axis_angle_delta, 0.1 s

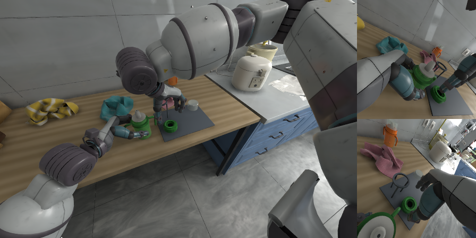R 596 -213 89, 0 1 -100, 27 -96 -1, 91, tips 21 3 153, 30 114 155, 6 114 154. L 630 -89 50, 0 -88 -48, -100 0 0, 59, tips 22 -14 153, 30 -93 154, 6 -94 154. Base. Camera 249 -44 428, 61 -38 -69, -53 -85 0

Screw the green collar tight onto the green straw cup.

right position: -0.2 -0.3 -1.0; rotation: -0.39 0.52 -0.76 0.9; gripper: 9.1; thumb: 0.0 -0.1 0.0; index: 0.0 0.1 0.0; middle: 0.0 0.1 0.0
left position: 0.0 0.0 -0.1; rotation: 0.47 0.87 0.15 0.2; gripper: 4.5; thumb: 0.2 -4.3 -1.0; index: -0.1 2.5 -0.6; middle: 0.0 1.5 -0.5
base: 0.0 0.0 0.0
